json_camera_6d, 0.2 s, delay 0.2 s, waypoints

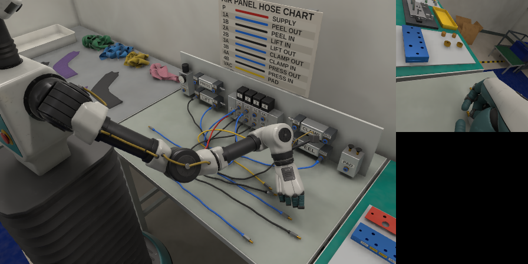R 313 219 980, 28 74 61, 1 63 -78, 7, tips 17 32 106, 18 63 108, 7 43 74, -10 40 66, -22 39 60. Base. Camera 854, -7 -77 -63
{"arm": {"position": [0.313, 0.219, 0.980], "rotation": [0.960, -0.225, -0.164, 0.015, 0.629, -0.777], "gripper": 0.007, "thumb": [0.017, 0.032, 0.106], "index": [0.018, 0.063, 0.108], "middle": [0.007, 0.043, 0.074], "ring": [-0.010, 0.040, 0.066], "little": [-0.022, 0.039, 0.060]}, "base": [0.000, 0.000, 0.000]}

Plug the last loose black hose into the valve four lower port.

{"arm": {"position": [0.287, 0.251, 0.948], "rotation": [0.919, -0.036, -0.393, -0.288, 0.620, -0.730], "gripper": 0.007, "thumb": [0.017, 0.031, 0.106], "index": [0.018, 0.063, 0.108], "middle": [0.006, 0.043, 0.074], "ring": [-0.010, 0.040, 0.066], "little": [-0.021, 0.039, 0.059]}, "base": [0.000, -0.001, -0.001]}
